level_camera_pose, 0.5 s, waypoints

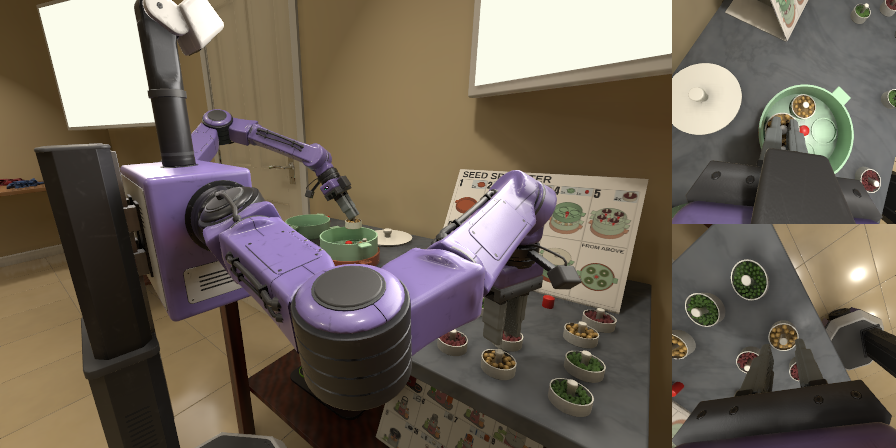R 255 320 456, 0 100 0, -90 0 -44, 32. L 42 258 994, 51 82 -27, -47 0 -88, 11. Base. Camera 396, -1 28 96, 100 4 0
R564580364500600500410500456032 L511564498551582473453500412011 B500500500

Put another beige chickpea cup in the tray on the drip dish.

R564584364 L510570499551582473453500412000
